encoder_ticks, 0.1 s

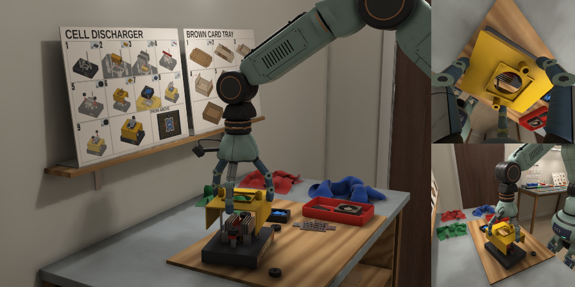R joints -5 30 86 0 56 81, 535 50 141, -1 1 -100, 24 -97 -1, 126, tips 0 -71 148, 62 35 147, -62 35 147. Torso joints 262. Base. Camera -24 1043 495, 52 -83 -20, -85 -53 -1
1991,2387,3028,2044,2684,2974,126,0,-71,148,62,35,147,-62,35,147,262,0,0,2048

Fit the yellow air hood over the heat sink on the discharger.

1988,2390,3030,2043,2680,2977,111,0,-56,150,35,26,149,-34,24,149,262,0,0,2048
